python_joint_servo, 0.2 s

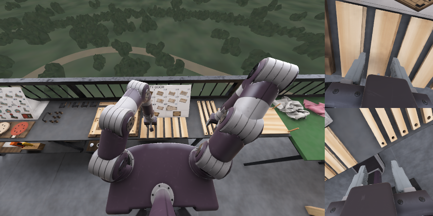R joints 35 39 4 132 4 5 -20, 304 -360 195, 1 0 -100, -33 -94 0, 53. L joints -19 53 35 90 -2 3 19, 377 81 44, 0 0 -100, -2 -100 0, 57. Torso joints 824. Base. Camera 12 -4 906, 53 -1 -85, -3 -100 0
right.servo_j([0.618, 0.676, 0.065, 2.300, 0.076, 0.093, -0.355])
right.gripper.move(0.053)
left.servo_j([-0.328, 0.917, 0.610, 1.565, -0.027, 0.054, 0.339])
left.gripper.move(0.057)
torso.move(0.824)
base.move(0.000, 0.000, 0.000)

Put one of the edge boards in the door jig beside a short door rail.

right.servo_j([0.619, 0.676, 0.065, 2.300, 0.077, 0.092, -0.356])
left.servo_j([-0.325, 0.960, 0.644, 1.496, 0.104, 0.043, 0.206])
